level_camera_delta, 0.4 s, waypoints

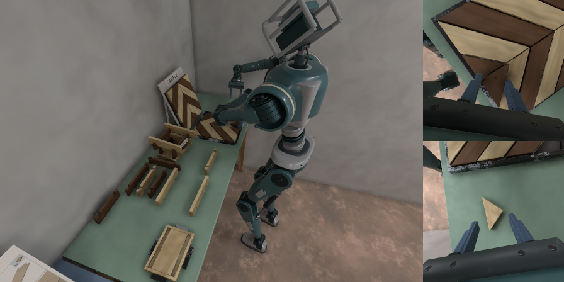R 168 761 1416, -8 93 -35, -98 0 21, 59. L 157 782 1119, -29 96 -3, -44 -11 89, 45. Base. Camera 837, -1 64 77, 100 2 0

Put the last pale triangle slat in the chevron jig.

R499505496 L502505501500500500490 B500500500
